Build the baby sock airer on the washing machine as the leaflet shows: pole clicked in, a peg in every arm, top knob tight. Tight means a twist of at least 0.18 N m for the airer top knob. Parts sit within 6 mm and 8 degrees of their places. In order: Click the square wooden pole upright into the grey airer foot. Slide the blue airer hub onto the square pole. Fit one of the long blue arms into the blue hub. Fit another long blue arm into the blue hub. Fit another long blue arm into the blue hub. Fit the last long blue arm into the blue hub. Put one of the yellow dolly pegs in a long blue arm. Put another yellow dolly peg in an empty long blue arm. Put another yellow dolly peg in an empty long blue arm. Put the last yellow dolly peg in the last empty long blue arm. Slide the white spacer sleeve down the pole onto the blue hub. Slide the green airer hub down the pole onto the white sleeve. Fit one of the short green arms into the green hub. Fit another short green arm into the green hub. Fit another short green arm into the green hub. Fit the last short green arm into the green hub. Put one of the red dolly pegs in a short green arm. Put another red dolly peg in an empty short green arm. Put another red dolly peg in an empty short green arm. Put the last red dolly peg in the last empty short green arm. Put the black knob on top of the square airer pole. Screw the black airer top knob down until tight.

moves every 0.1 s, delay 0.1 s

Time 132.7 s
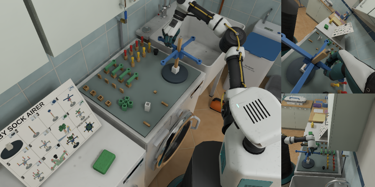C552 R541710501498600502434500425010t515535625i523560625m507559625r490543556l478542551e603669457

hold
hold
R502498497t501510497m499494498
Rt500505499i500498499m500497499
R502497498t500499500i500501500m500501500
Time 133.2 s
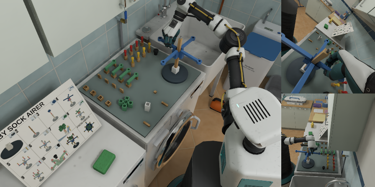C552 R541710501498600502433500426010t515535625i523560625m506559626r490543556l478542551e604670458

R502495498t500498500i500503500m500503500
R502487497501501500500t500496500i500504500m500505500
R501480497501502500500t500487499i500512500m500511499r500499502l500499501
R499479500501507499500t500489499i500509500r500498506l501498505
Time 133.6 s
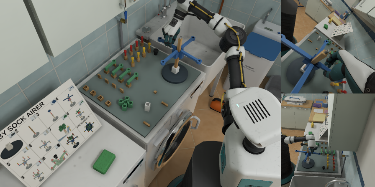C552 R542707501498600503433501426018t515531625i524564625m507564626r490543556l478542551e603668457

R497483504501513497500t500493500m500506500r500499504l500499503
R497488509502518496500t500499500r500497504l500499502
R498491513503520495500r500498504l501498503
R499494515503520495500
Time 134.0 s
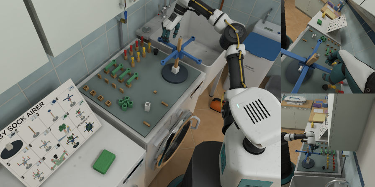C552 R540702504504600504420505440035t515522624i524571625m507572625r490540562l478540555e601662455

R499495516504520496500
R499497517504519496500r500500502l500500501
R499498518504519497500
R498499518504520497500r500501501l500501501
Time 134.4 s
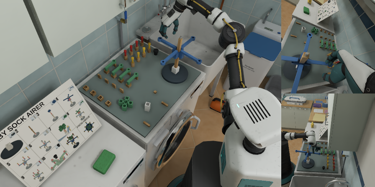C552 R540700512512599507407513465035t515522624i524571625m507572625r490539565l479538558e598660454

R497501517504520497500
R496502517504520497500l500501501
R494504517504520497500l500500501
R491506516504520497500
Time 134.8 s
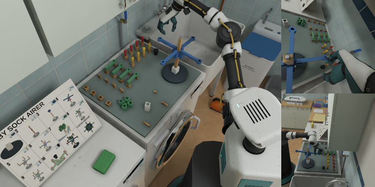C552 R538701520518598507402518493035t515522624i524571625m507572625r490540566l479539559e594659453

R489509515504520498500
R488510513505519498500
R486512513505519499500
R485514512505520499500
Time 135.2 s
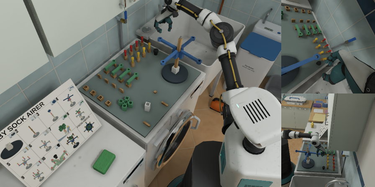C552 R533706527523597507405522521035t515522624i524571625m507572625r490540566l479539560e588659453

R485516511505520500500
R484516510505520500500
R485517510505520501500
R485516510506520501500
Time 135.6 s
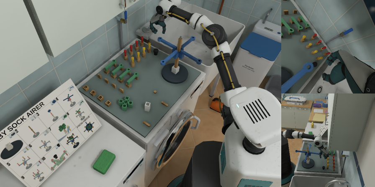C552 R526713532526596506415520548035t515522624i524571625m507572625r490540566l479539560e581660452

R486516508506519501500
R486514507506519501500
R487514506507519501500
R488514506507519501500
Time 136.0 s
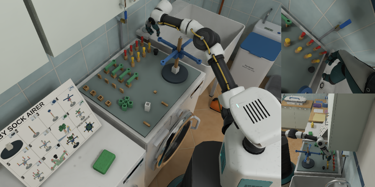C552 R520720537526596506431515571035t515522624i524571625m507572625r490540566l479539560e572663451

R489515505507519501500
R490514504507519501500
R491513502507518501500
R495509501506514501500
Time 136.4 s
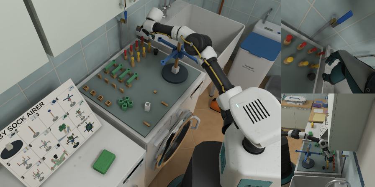C552 R515726540527596508452507587035t515522624i524571625m507572625r490540566l479539560e564668449

R498506499504510500500
R501502498502505500500
hold
R502498497
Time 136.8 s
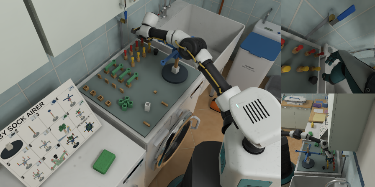C552 R513729541528596509463502593035t515522624i524571625m507572625r490540566l479539560e558672448

hold
hold
R502507496
R502516496501500500500
R503522497
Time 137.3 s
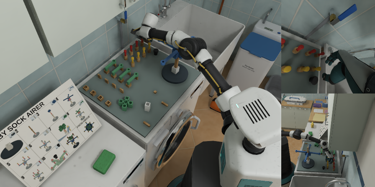C552 R513731541528596509463502593035t515522624i524571625m507572625r490540566l479539560e558672448

R503521497
R502518497
R502514497
R502507497
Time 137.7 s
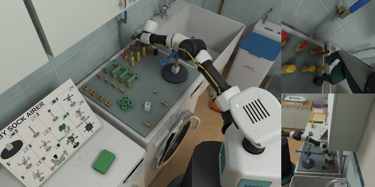C552 R513740541528595510463502593035t515522624i524571625m507572625r490540566l479539560e559675449

hold
R502498497
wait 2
Rt500505500i500496500m500495500
hold
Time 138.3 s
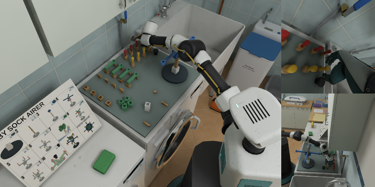C552 R513742541528596510463502593034t515523624i524571625m507572625r490540566l479539560e558676449

Rt500505500m500494500
Rt500504500i500497500m500494500
Rt500504500i500497501m500494500
Rt500504500i500496501m500494500
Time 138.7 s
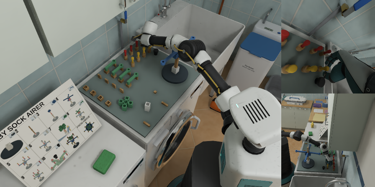C552 R513742541528596510463502593021t515529624i524566625m507564626r490540566l479539560e558676449

Rt500504500i500495500m500494500
Rt500504500i500493500m500494500
Rt500499500i500494500m499499500
Ri500494500m499500499
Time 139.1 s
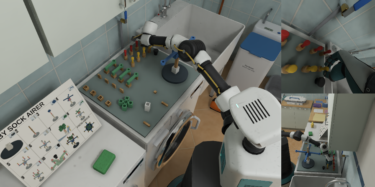C552 R513742541528596510463502593013t515531625i524560626m507558627r490540566l479539560e558676449

Ri500493500
Rt500502499i500496499m500498499
Rt501507499m500496499l500500499
Rt501508498i499500499r500500497l501500497
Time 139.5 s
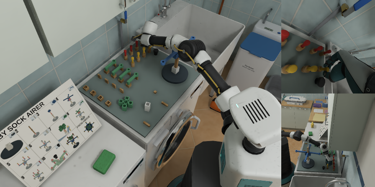C552 R513742541528596510463502593011t515530624i524554626m506558625r490540566l479539560e558676449

R503495497t501508498i499499499
R503489497t500508498i499498499m500495498r500500497l501500497
R503482497i499496498r500500497l500500497
R502475496
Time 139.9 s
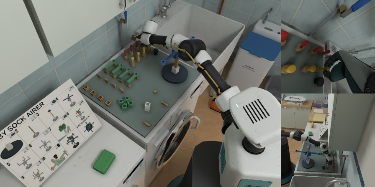C552 R513740541528596510463502593010t516532624i523555625m506558626r490540562l479539556e558675449

R502473496t500508498i500497499r500500497l500501498
R502474497
R502482497i500498500r500501497l500501498
R502490497
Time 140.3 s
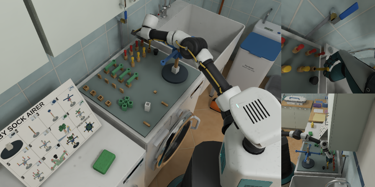C552 R513730541528596510463501593009t515532624i524555625m506558626r491540559l479540553e559672449

hold
Ri499498499m500494497r499501499l500501499
hold
R502497496
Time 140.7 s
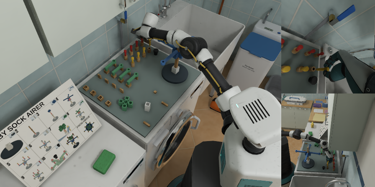C552 R513729541528596510463502593009t515532624i524555625m507558626r490542557l478541552e559671448

R505491495500499501500
R508484493499497503500
R513476490498496505500
R517472487497496505500
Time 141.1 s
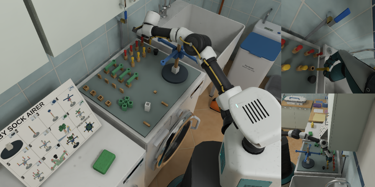C552 R514726540526596509460501592009t515532624i524555625m507558626r490542557l478541551e563668449

R518469485497495505500
R517467483498495505500m499494497r500501499
R513461479499496503500t500510497m499493497
R509454476t500511497i499497499r500501499
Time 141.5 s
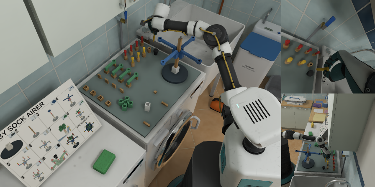C552 R520713534518598508454501589009t515532624i524555625m506558625r490542556l478541551e583662453

R504448474501499499500
R501448471502500497500
R506458468503500497500m500492496
R512469465502500497500t499509497i500498499m500493496
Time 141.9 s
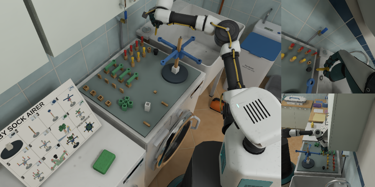C552 R521694524520597511453500588009t516533624i523555625m506558626r490543556l478541551e591655451

R515486471501499497500t499508498m500494497
R512498479t499509497m499493497
R507503488t500510497
R503501495499500499500t500509497
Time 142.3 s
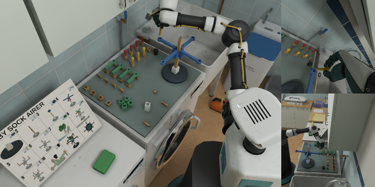C552 R526689514522597513452499588009t515533624i524555625m506558625r490543556l478541551e600656452

Rt499507498i500499500m500494497
hold
R501498498
hold
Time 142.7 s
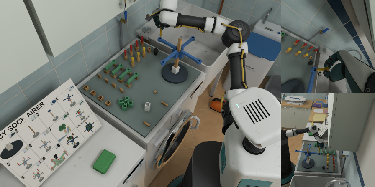C552 R526690514523597512452500588009t515533624i524555625m506558625r490543556l478541551e601656452

hold
R500498499
hold
hold
hold
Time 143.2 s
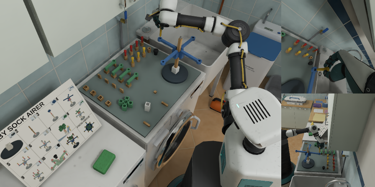C552 R526690514523597512452501588009t515533624i524555625m506558625r490543556l478541551e601656452

R501500499498500501500
R501503500497500501500
R501505500
R501505499499500500500
R501505498
